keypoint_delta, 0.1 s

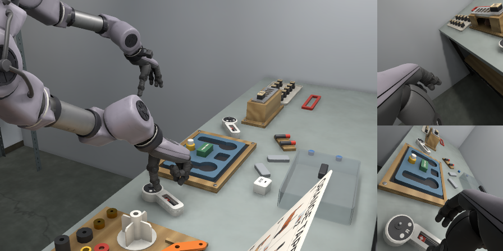R -41 498 813, 0 100 0, 80 0 60, 43, tips 15 18 124, 23 75 125, 5 75 126, -11 40 66, -27 38 59. L -129 435 1320, 0 100 0, -47 0 -88, 96, tips 15 12 123, 26 -105 124, 5 -106 125, -16 -106 122, -40 -102 103. Base. Camera 569, 1 40 92, 100 -1 0

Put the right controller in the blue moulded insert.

R495518509502500503496500497t500500500i500500500r500500500l500500500 L500500500 B500500500
